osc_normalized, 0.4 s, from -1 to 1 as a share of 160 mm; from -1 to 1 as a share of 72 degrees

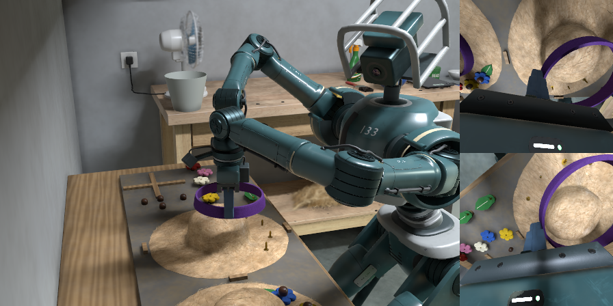R 431 -71 129, 0 0 -100, 28 96 0, 0. L 481 99 129, 0 -1 -100, -29 -96 1, 0. Base. Camera 756 1083 639, -26 -90 -34, -96 28 -2

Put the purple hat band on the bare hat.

[0.157, -0.007, -0.244, 0.000, 0.000, 0.000, 0.98, 0.149, -0.020, -0.249, 0.000, 0.000, 0.000, 1.00, 0.000, 0.000, 0.000]
